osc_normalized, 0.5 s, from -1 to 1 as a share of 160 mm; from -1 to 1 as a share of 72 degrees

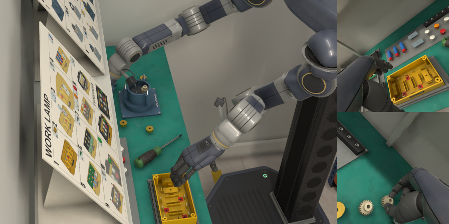R 615 -197 808, 0 0 -100, 99 12 0, 3, tips 16 34 124, 16 60 124, 7 44 70, -10 40 62, -21 39 56. L 426 247 939, 0 0 -100, -100 0 0, 96, tips 15 12 123, 21 -106 124, 4 -106 125, -13 -107 122, -28 -104 102. Base. Camera 794 1168 2146, -21 -68 -70, -96 27 3

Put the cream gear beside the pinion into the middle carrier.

[-0.170, -0.055, 0.406, 0.001, 0.001, 0.063, 1.00, -0.004, 0.007, 0.002, -0.002, -0.009, -0.001, 0.001, 0.001, -0.026, -0.005, 0.007, -0.017, -0.004, 0.006, -0.014, 0.000, 0.000, 0.000, 0.000, 0.000, 0.000, -1.00, 0.000, 0.000, 0.000, 0.000, 0.000, 0.000, 0.000, 0.000, 0.000, 0.000, 0.000, 0.000, 0.000, 0.000, 0.000, 0.000, 0.000, 0.000]
